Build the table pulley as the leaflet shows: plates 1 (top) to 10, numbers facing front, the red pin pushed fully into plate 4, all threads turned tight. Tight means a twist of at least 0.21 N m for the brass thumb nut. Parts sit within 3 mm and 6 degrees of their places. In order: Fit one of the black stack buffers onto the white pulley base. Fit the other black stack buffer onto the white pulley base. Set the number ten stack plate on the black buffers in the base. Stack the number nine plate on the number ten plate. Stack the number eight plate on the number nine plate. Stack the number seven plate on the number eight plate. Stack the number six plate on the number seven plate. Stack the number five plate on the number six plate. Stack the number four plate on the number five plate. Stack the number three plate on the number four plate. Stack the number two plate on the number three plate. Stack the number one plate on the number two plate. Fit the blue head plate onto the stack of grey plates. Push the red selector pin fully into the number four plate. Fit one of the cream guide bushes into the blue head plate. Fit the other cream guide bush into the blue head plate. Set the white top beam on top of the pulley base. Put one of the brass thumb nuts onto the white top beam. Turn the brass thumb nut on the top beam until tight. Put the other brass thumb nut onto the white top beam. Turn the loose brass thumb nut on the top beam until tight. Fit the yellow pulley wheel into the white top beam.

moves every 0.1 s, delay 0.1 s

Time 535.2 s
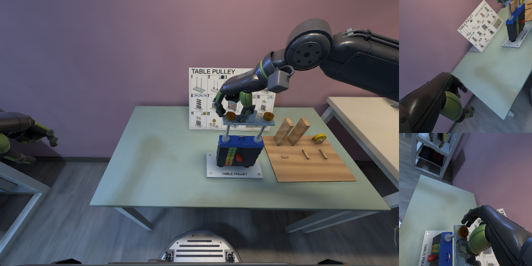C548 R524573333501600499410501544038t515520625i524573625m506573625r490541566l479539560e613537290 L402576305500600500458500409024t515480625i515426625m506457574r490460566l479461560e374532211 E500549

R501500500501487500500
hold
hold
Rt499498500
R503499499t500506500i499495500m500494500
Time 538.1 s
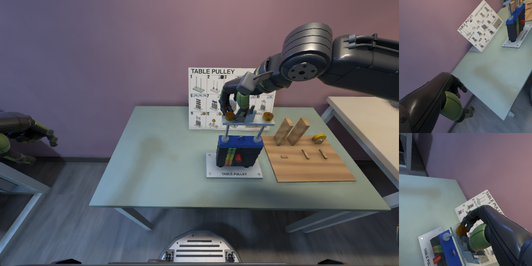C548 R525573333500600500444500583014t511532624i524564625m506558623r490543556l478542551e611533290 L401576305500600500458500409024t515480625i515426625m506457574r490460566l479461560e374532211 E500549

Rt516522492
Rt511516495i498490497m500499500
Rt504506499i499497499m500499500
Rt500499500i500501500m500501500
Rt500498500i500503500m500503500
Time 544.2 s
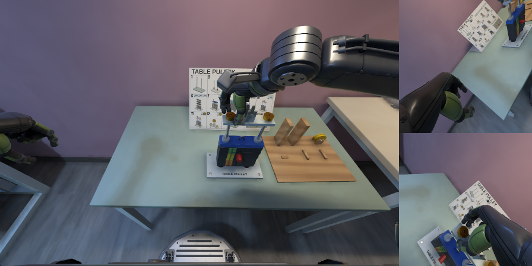C548 R524573333501600500457501590038t515520624i524574625m507573626r490541566l478540559e608530292 L402576305500600500458500409024t515480625i515426625m506457574r490460566l479461560e374532211 E500549

R501499500500454500500l501499501
R501499500500456501500
R501499500500464501500
R501500500500474500500
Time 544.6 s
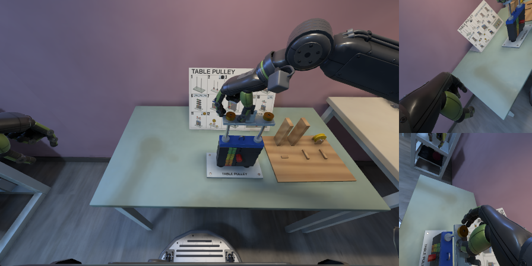C548 R524573333500600499411501545038t516521624i524574625m507573626r490540566l479539560e613538290 L402576305500600500458500409024t515480625i515426625m506457574r490460566l479461560e374532211 E500549

R502500500501485500500
hold
R503500500t499498500
Rt498497500
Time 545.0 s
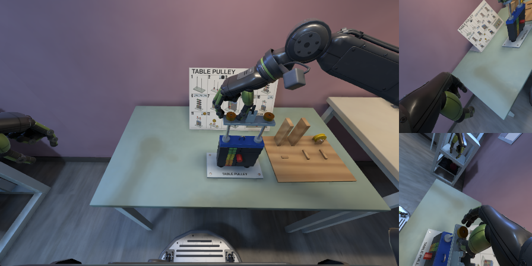C548 R524573333500600500404500528036t516523624i524574625m507573626r490540566l479539560e612541292 L402576305500600500458500409024t515480625i515426625m506457574r490460566l479461560e374532211 E500549

Rt498496500
R503501501
Rt498504500i500494500m500493499
Rt499510500i500488500m500487500
Rt499510500i500488500
Rt501504499i500499499m500498499l500500499
Rt501512496i499496498m499497497r500501498l500501498
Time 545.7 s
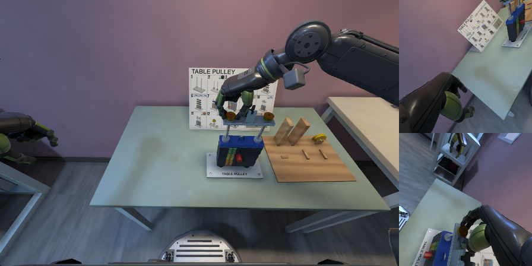C548 R524573333500600500404500528021t515528625i524566626m507564626r490540566l479539560e612541292 L402576305500600500458500409024t515480625i515426625m506457574r490460566l479461560e374532211 E500549

Rt502522492i498491496m499492495r500500497l501500497
R501500499500502500500t502518494i498491498m499493497r500500497l501500497
R500499500500510500500t502520493i498490497m500493497r500500497l501500497
R500499500500518500500t503516495i499491498m500494498r500500497e503489494
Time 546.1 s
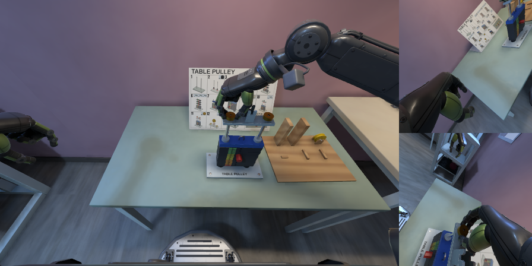C548 R524573333500600500405501531019t514531623i524566625m506563624r490540563l479539557e612540291 L402576305500600500458500409024t515480625i515426625m506457574r490460566l479461560e374532211 E500549

R500499500500522500500t504519493i499490497m500493497r500500497l500500498
R501499500500522500500t506522492i498489497m500491496r500500497l500500498
R501499501500514500500t508525490i498488496m500489495l500500498
Rr500501497l500501498
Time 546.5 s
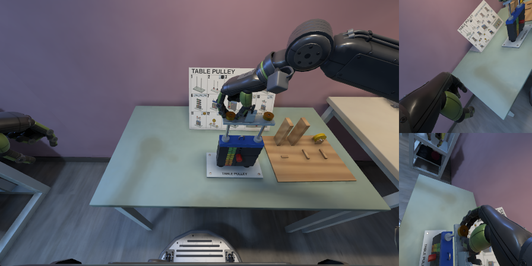C548 R524573333501600499418501558018t509531623i524564625m506564624r490540559l479539554e613536289 L402576305500600500458500409024t515480625i515426625m506457574r490460566l479461560e374532211 E500549

Rt511525490l500501498
R500499501500501500500t512525491
hold
Rr499501499l500501499
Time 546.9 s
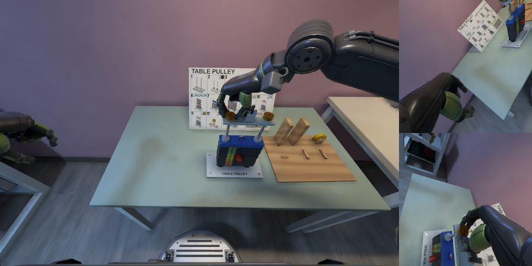C548 R524573333501600499419501559018t510531623i525564625m507564624r490541557l479540552e613536289 L402576305500600500458500409024t515480625i515426625m506457574r490460566l479461560e374532211 E500549

R500499500501502500500
R500499500500509500500t513525490i496488496m499489496
R500499500500517500500r500502499
R500499500500521500500
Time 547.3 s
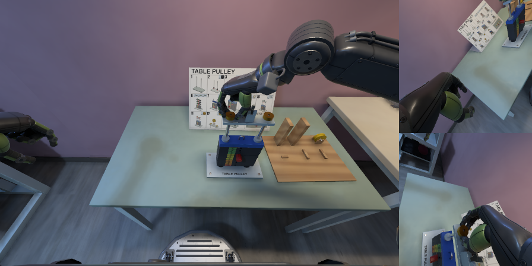C548 R524573333501600499425501566017t509531623i525564625m506562624r490541556l478541551e613535289 L402576305500600500458500409024t515480625i515426625m506457574r490460566l479461560e374532211 E500549

R500499500500521500500t516526490m499492497
R498499498500513500500i498486495m500496498
R497499498500505500500
hold
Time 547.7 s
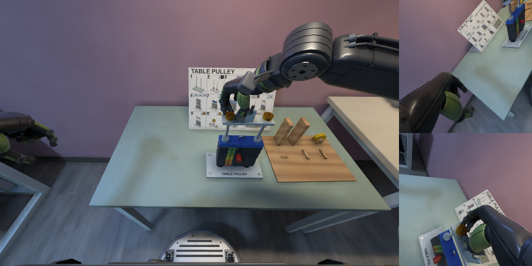C548 R525573333501600500443500582014t510533623i523565625m506558622r490543556l478541551e612533289 L401576305500600500458500409024t515480625i515426625m506457574r490460566l479461560e374532211 E500549

hold
Rt508513496i499493498m500499499
Rt500501500i500500501m499500500
Rt500498500i500502500m500502500
Rt501496500i500504500m500504500
Rt504491500i500510500m501511501r500499502l500499501
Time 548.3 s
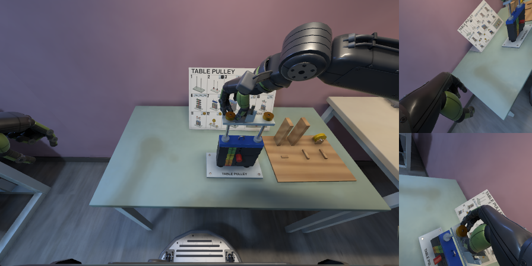C548 R525573333501600500443500582019t507529623i524566625m506560622r490543556l478541551e612532290 L402576305500600500458500409024t515480625i515426625m506457574r490460566l479461560e374532211 E500549

R499499498t507490501i500508500m500513502r500497503l501497503
Rt508491501i500503500m500510502r500498506l501498505
Rt504496501r500499504
Rt501500501i500499501m500501501r500500503
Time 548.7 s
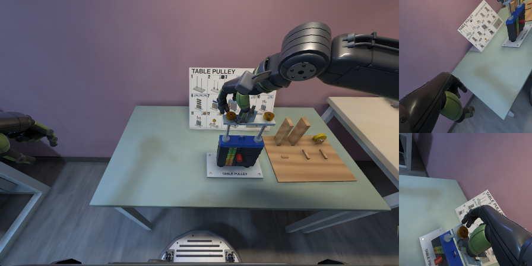C548 R524573333501600500443501582039t515519624i524573625m506572624r490540560l479539555e612532290 L402576305500600500458500409024t515480625i515426625m506457574r490460566l479461560e374532211 E500549

Rr500500502l500501503
Rr500500502
Rr500500502l500500503
Rr500500502
Rt500513500i500488500m500488500r500500503
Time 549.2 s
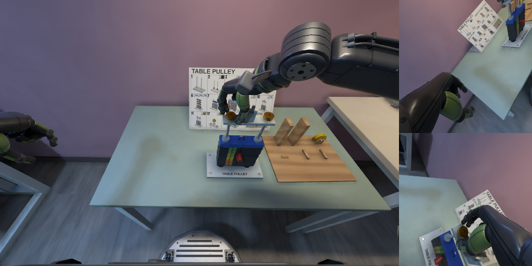C548 R524573333501600500443501582038t515520625i524573626m506573625r490541564l478539559e612532290 L402576305500600500458500409024t515480625i515426625m506457574r490460566l479461560e374532211 E500549

hold
Rt500504499i500497499m500498500
Rt501505498i499498498m500504499r500500499l500500499
Rt501505497i499500498r500500497l500500498
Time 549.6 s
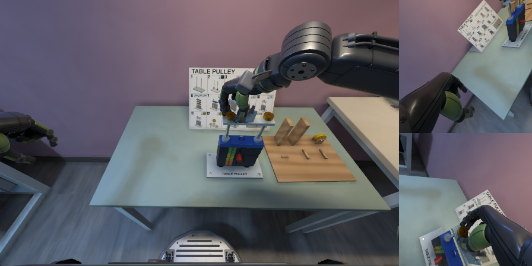C548 R524573333501600500443501582025t515526624i524566625m506567625r490541566l478539559e612532290 L402576305500600500458500409024t515480625i515426625m506457574r490460566l479461560e374532211 E500549

Rt501512498i499493499m500495499l501500497
R501499500500505500500t501512498i500493499m500493499r500500497
R501499500500515500500t501513497i500493499r500500497l501501498
R500500501500521500500t501513496i499492498m500496499r500501498e490487505
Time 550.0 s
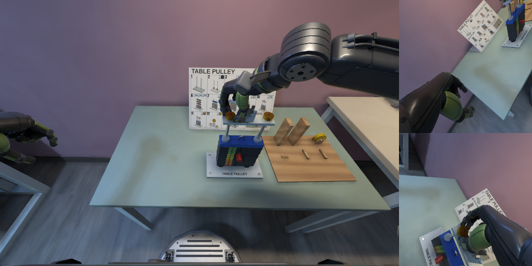C548 R524573333501600499451501587020t514529624i524565625m506563624r490540562l479539556e611531291 L402576305500600500458500409024t515480625i515426625m506457574r490460566l479461560e374532211 E500549

R500500501500523500500t503515496i498491498r500501498l500501498
R500499501500519500500t505516496m500496499
Rt507518495m500495498
Rt509519495i498492498m499494498r500500499l500500499
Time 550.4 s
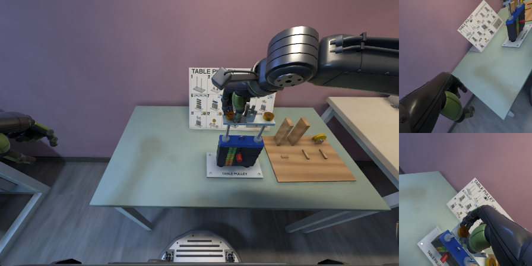C548 R524573333501600499474501596019t510529624i524563625m506563625r490541560l479540554e607527293 L402576305500600500458500409024t515480625i515426625m506457574r490460566l479461560e374532211 E500549

Rt510520494i498492497m499494497
Rt511521493i498491497m499493497r499501498
R501500501500506500500t511522493i498490497l500500499
R501500501500514500500t512523492i498489496m500493497
R501500501500520500500t512524492m500492497l500501499
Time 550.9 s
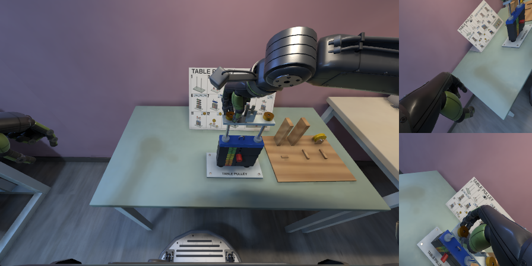C548 R524573333501600499479501598019t510529624i524563625m506563624r490542559l478541553e605526294 L402576305500600500458500409024t515480625i515426625m506457574r490460566l479461560e374532211 E500549

R500500501500522500500t513525491i498488496r500500499
R500499501500518500500t515526491i497487496m500491497
Rt517527490i497487495m500491496r500501499l500500499
R501499501500503500500t519528490i496486495m500490496r500501499
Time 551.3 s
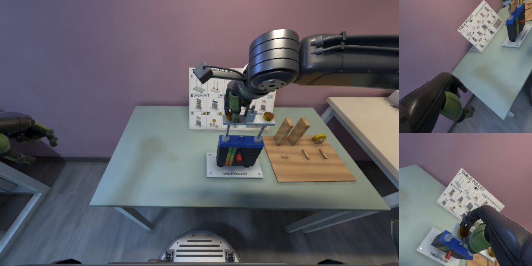C548 R524573333500600500503500600017t507530623i525562625m506562624r490542558l478541553e600524296 L402576305500600500458500409024t515480625i515426625m506457574r490460566l479461560e374532211 E500549

Rt521527490m500491496r500501498
Rt521526490i497487495m499492496
Rt511513497i498493498m500496498r500500499
Rt499500500i500499500m500500501r500500501
Rt500498500i500502500m500503501
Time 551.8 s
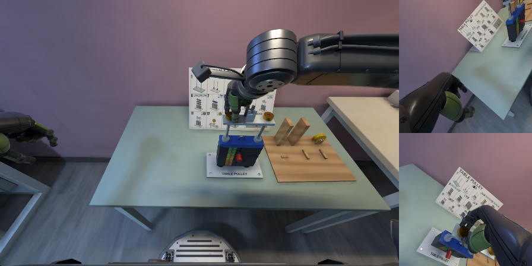C548 R524573333500600500505500600017t506530623i525563625m506562624r490543556l478541552e600523296 L402576305500600500458500409024t515480625i515426625m506457574r490460566l479461560e374532211 E500549

Rt500496500i500504500m500504500
Rt504491500i500510500m500511500r500500502l500500501
Rt508490501i499509500r500500503l501498503
Rt509492501r500498505l501498505
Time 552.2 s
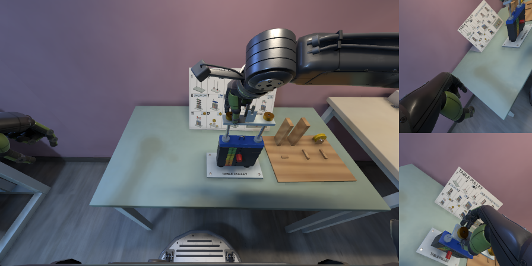C548 R524573333500600500506500600035t509521624i525571625m506571625r490543559l478541553e600523296 L402576305500600500458500409024t515480625i515426625m506457574r490460566l479461560e374532211 E500549

Rt506498501m500502501r500499504l500499504
Rt503501500l500500503
R501500500t501502500r500500502l500500503
R501500500500495500500r500500502l501500502
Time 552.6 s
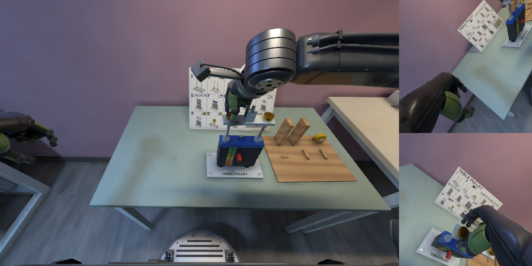C548 R524573333500600500506500600039t514519624i524573625m506573625r490542563l478539558e600523296 L402576305500600500458500409024t515480625i515426625m506457574r490460566l479461560e374532211 E500549

R501500500500486500500e510503494
R502499499500475500500r500499501l501500501
R502499499500464500500r500499501
R501500499500457500500
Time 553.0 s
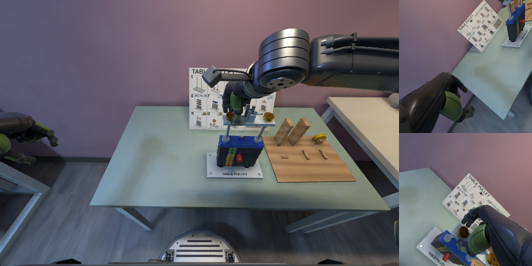C548 R525573333501600499471501596038t515520624i524573625m506573626r490541565l479539559e607528292 L402577305501600500458500409024t515480625i515426625m506457574r490460566l479461560e374532211 E500549

R501499500500455500500r500499501
R501499501500456501500
R501499501500455501500
R501500500501460500500e500512503
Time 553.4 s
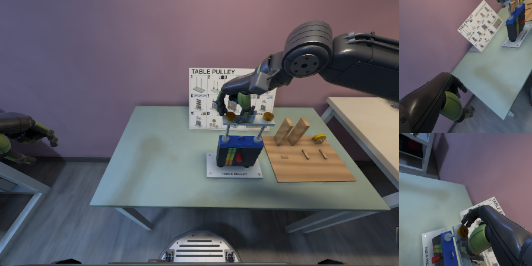C548 R524573333501600499423501564038t515520624i524573625m506573626r490540566l479539559e613535290 L402577305500600500458500409024t515480625i515426625m506457574r490460566l479461560e374532211 E500549

R501500500501469500500
R502500500500480500500
R503500500500491500500
Rt498498500
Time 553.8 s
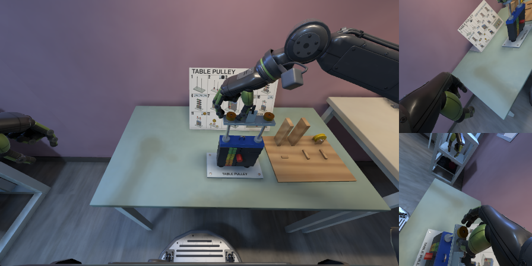C548 R524573333501600500404501529036t516522624i524573625m506573626r490540566l479539559e612539292 L402576305501600500458500409024t515480625i515426625m506457574r490460566l479461560e375532211 E500549

Rt498497500
R503500500500500500500
Rt498510500i500488500m500488500
hold
Rt499507500i500491500m500492500
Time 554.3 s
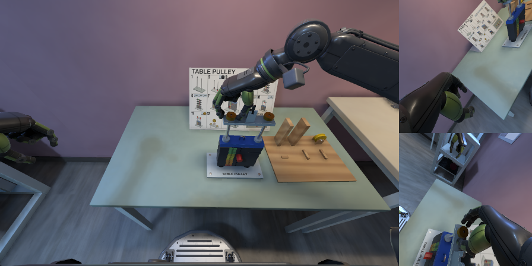C548 R524573333500600500404501528027t515526624i524568626m506568626r490540566l479539559e612539291 L402576305500600500458500409024t515480625i515426625m506457574r490460566l479461560e374532211 E500549

R501500500t501506498i499499499m500499498r500500499
Rt502517494i498493497m500495496r500500497l500500498
Rt503527489i497488495m500490494
R501499500500505500500t502523491i498489496m500492496r500500497l501500497
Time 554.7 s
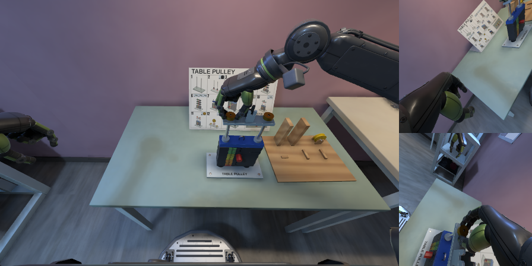C548 R524573333501600500404501529020t515530624i524566625m506564624r490540564l479539558e612539292 L402576305500600500458500409024t515480625i515426625m506457574r490460566l479461560e374532211 E500549

R500499500500514500500t502519494i498490497m500493498r500500497
R500499500500521500500t503517494l501501498
R500499500501523500500t505520493m499492497r500500497l500500498
R501499501501519500500t507523491i498489496m499490495l500500498
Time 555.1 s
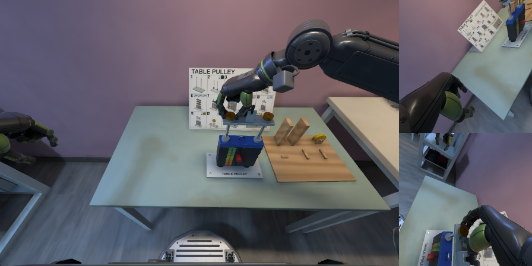C548 R524573333501600500415501552019t510530623i524565625m507564625r490540561l479540555e613537290 L402576305500600500458500409024t515480625i515426625m506457574r490460566l479461560e374532211 E500549

Rt509525490m499489495r500501497l500500498
R501499501500503500500t511525490l500501498
Rt512525491r500501498l500501498
hold
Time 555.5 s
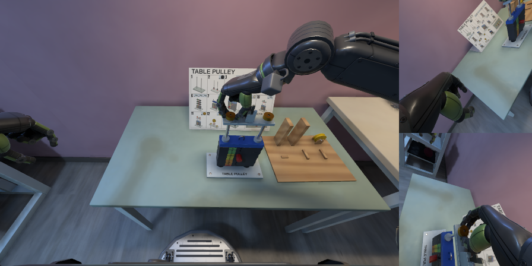C548 R524573333501600500419501559018t509531623i524564624m506564624r490541558l479540553e613536289 L402576305500600500458500409024t515480625i515426625m506457574r490460566l479461560e374532211 E500549

R500499501500506500500i498489497r500501498l500501498
R500499501500515500500e498490499
R500499501500520500500t513525490m500491496r499501499l500501499
R500499500500523500500
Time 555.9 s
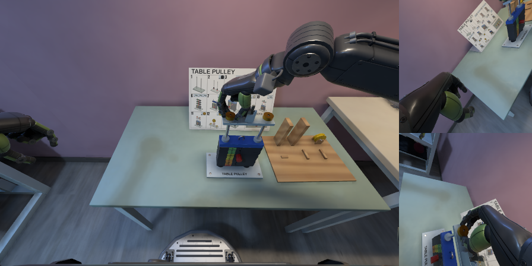C548 R524573333501600500428501570017t509531623i525565625m506562623r490542556l478541551e613535289 L402576305500600500458500409024t515480625i515426625m506457574r490460566l479461560e374532211 E500549

R499499499500518500500t514525490i497487495m500495498r499502500
R497499498500509500500
hold
R497498498t515524491i497487496
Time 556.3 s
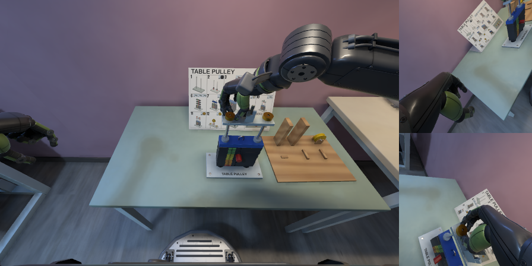C548 R525573333501600500444500583014t510533622i524565624m506559622r489543556l478542551e611532289 L401576305500600500458500409024t515480625i515426625m506457574r490460566l479461560e374532211 E500549

hold
Rt508512496i498493498m500499499
Rt499500500i501500500m500499500
Rt500498500i501502500m500502500
Rt501496500i501504500m500504500
Rt504491500i500509500m500510501r500499502l500499501
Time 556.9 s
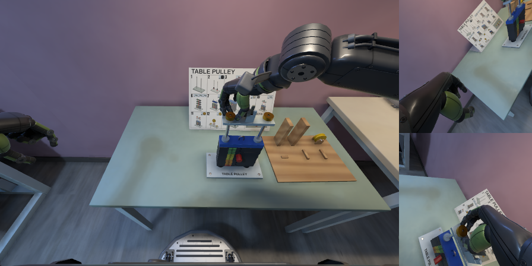C548 R525573333501600500444500583019t507530623i525566625m506560622r489543556l478542551e612531289 L402576305500600500458500409024t515480625i515426625m506457574r490460566l479461560e374532211 E500549

Rt507490501i499506501m500511502r500498506l501497503
Rt508491501m500509502r500499504l500499504
R501500500t504497501r501497504l501499503
Rt501500501m500502501r501498504l500501504
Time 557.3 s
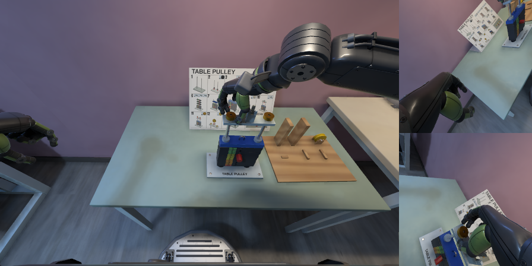C548 R524573333501600500444501583038t515519624i524573625m506572624r490542561l478540554e612531290 L402576305500600500458500409024t515480625i515426625m506457574r490460566l479461560e374532211 E500549

Rr500499505l501499504
Rl501499504
hold
hold
Rt500512500i500488500m500489500
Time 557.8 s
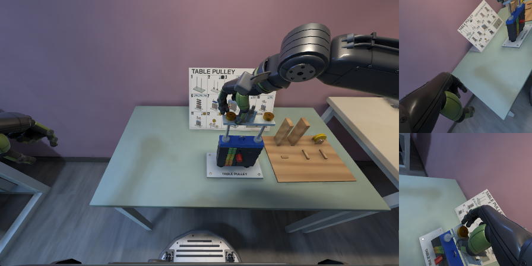C548 R524573333501600500444501583038t515520624i524573625m506573625r490540566l479539559e612531290 L402576305500600500458500409024t515480625i515426625m506457574r490460566l479461560e374532211 E500549

hold
Rt500509500i500496500m500492500
Rt501504498i499500499m500502499r500500499
Rt501505498i499501499r500500498l500501498
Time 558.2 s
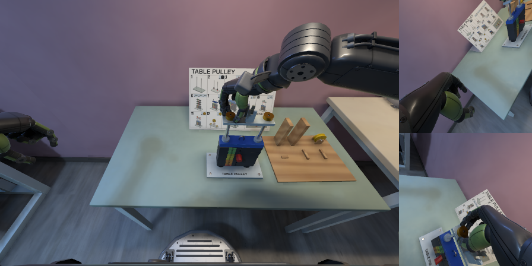C548 R524573333501600500444501583023t515527625i524566626m506564625r490540566l479539559e611531290 L402576305500600500458500409024t515480625i515426625m506457574r490460566l479461560e374532211 E500549

Rt501513496i499492498m500496498r500500497
R500499501500505500500t501514497m500493499r500500497l500500497
R500499500500515500500t501514497i500492499r500500497l500500498
R500499500500521500500t502515496i499492498l500501498
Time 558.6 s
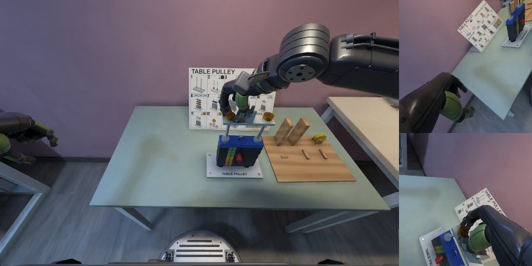C548 R524573333501600499449501586020t514528624i524564625m506562624r490540563l479539557e611531290 L402576305500600500458500409024t515480625i515426625m506457574r490460566l479461560e374532211 E500549

R500500501500523500500t503516496m500496499r500501498e487485506
R501500501500519500500t506518496i498492498m500494498l500501499
Rt508519495r500501498l501500499
R501500501500503500500t509520494i498492497m499493496r500501498
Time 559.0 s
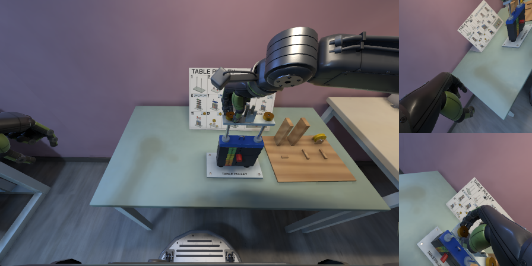C548 R525573333501600499475501597019t510529624i524563625m507563625r490541561l478541555e607526292 L402576305500600500458500409024t515480625i515426625m506457574r490460566l479461560e374532211 E500549

Rt510521493i498491497m499492496l500500499
Rt511522493r500501498l500500499
R501499501500505500500t512523493i498490497m500491497l500501498
R501499501500514500500t512524492i498489497r500501498
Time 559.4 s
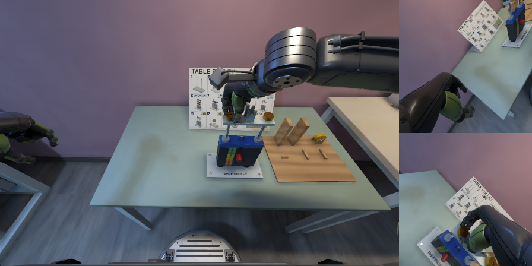C548 R524573333501600499476501597019t510529624i524563625m506563624r490542559l478541554e606526292 L402576305500600500458500409024t515480625i515426625m506457574r490460566l479461560e374532211 E500549

R500500501500520500500t513525491i498489496m499490496
R500500501500522500500t513526490i498488496l500500499
R500500501501518500500t516526491r500501499
R500499501501510500500t518525491l500500499
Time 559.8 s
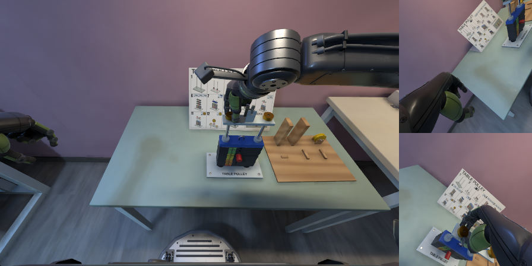C548 R524573333500600499503500600016t507530623i525562625m505561624r490543557l478541552e601523295 L402576305500600500458500409024t515480625i515426625m506457574r490460566l479461560e374532211 E500549

hold
Rt519523492m500493496r499500499
Rt519522493m500493497
Rt510511498i498494499m500497499
Rt500501500i500499500m500500501r501500500
Rt500498500i500502500m500502500
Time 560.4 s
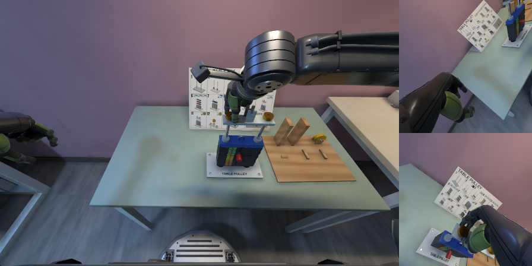C548 R524573333500600500507500600017t506530623i526563626m505562624r490543556l478542551e599522296 L402576305500600500458500409024t515480625i515426625m506457574r490460566l479461560e374532211 E500549

Rt501496500i500504500m500504500
Rt504490500i501511500m500512500r500499502l500500501
Rt508488501i499512500m500512501r500498504l501497503
Rt510489501i498508500m501509501r499499503l501498505
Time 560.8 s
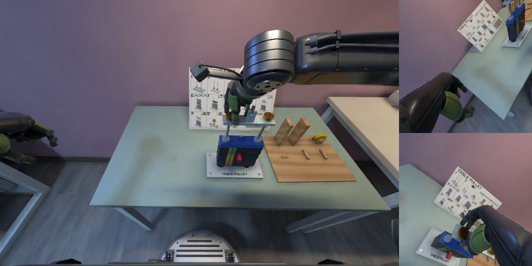C548 R524573333501600500508500600036t509521624i526572626m505571625r491542558l478541552e599522296 L402576305500600500458500409024t515480625i515426625m506457574r490460566l479461560e374532211 E500549

Rt506497501r500499507l500499503
Rt503501500r500499505l500500502
Rr500499505l500500502
hold
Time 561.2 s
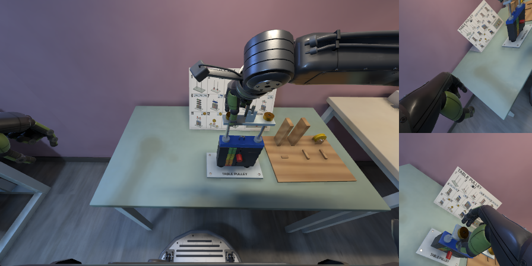C548 R524573333501600500508500600042t515518624i524575625m506575625r490540565l478539557e599522296 L402576305500600500458500409024t515480625i515426625m506457574r490460566l479461560e374532211 E500549

hold
R501492500l500500502
R502483500t500501500i500499500l501500502
R507472499500496500500t501505499i500497499m500497499r500500499
R514466499500491500500t500501500i500499500m500499500r500500501
